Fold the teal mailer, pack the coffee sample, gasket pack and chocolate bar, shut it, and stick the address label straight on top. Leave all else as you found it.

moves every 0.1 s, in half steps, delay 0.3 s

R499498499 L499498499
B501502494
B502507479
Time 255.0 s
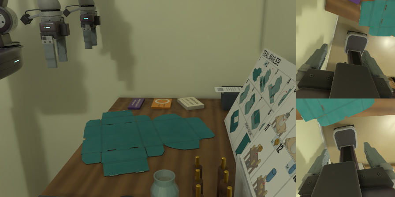C518 R427541466500600500498500400094e382435447 L438539544499600500498500400094e388435534

B504512463
B505514456
B504513460
B503508473
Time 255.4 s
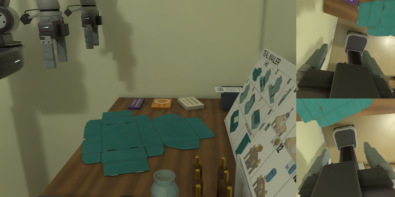C518 R427541464500600500492500400094e381435447 L443539540499600500493500400094e392435534

hold
R494498495 L494496495
hold
hold
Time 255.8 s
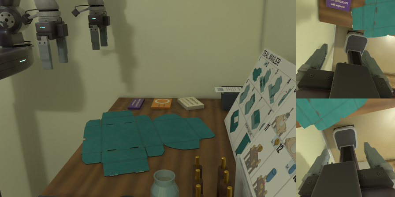C518 R427541461500600500483500401094e380434447 L449539536499600499484499401094e397435533

hold
hold
hold
hold
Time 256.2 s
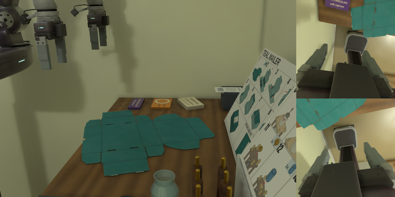C518 R427541461500600500484500401094e380435447 L449539535499600500484499401094e397435533

hold
R497490500e500492500 L497490500e500492500
R497476500e500476500 L497476500e500476500
R499466499e500466500 L499464499e500466500
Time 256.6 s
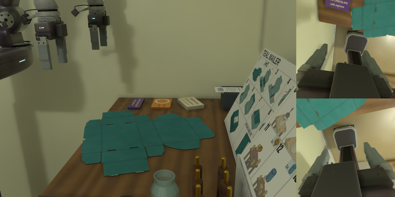C518 R427541461500600500484500401094e380435447 L449539535499600500484499401094e397435534

R497468497e503468500 L499466499e501468499
R496480499e501480501 L496480499e500480500
R497492500
hold
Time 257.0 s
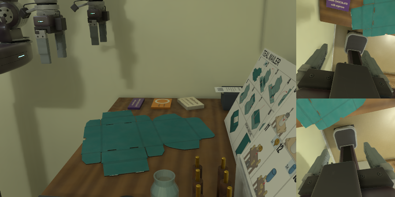C518 R427535460500600500484500401094e380429447 L449533535499600500484499401094e397429533

hold
hold
R498508493501502496472 L513516495501512499492
R501520487501504493460 L525534491504524496483
R504524484502506491460 L532542489505530494500
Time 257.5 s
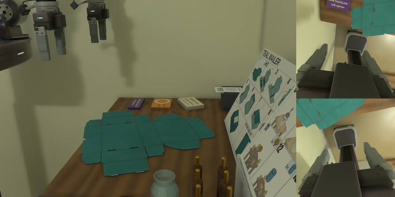C518 R427534461500600500484500401094e380428447 L449532535499600500484499401094e397429533

R504524484502506491460 L532540489505530494492
R502524483502506491467 L531540487504530496500
R499528480502506489485 L531540487504530496491
R503548470502510483500 L531540490504530493500
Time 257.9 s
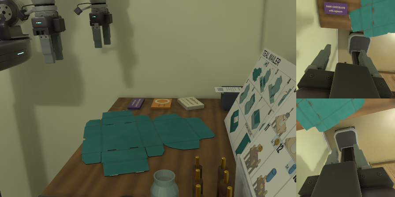C518 R428539458505600501480502402027e381429447 L455539534502600502468503405069e405433532

R505568459505516477500 L531540490504530493492
R505580450506518473500 L531542487505530494500
R506582446503520470500 L531542487505530494491
R506584443503518470500 L532540489504530493500
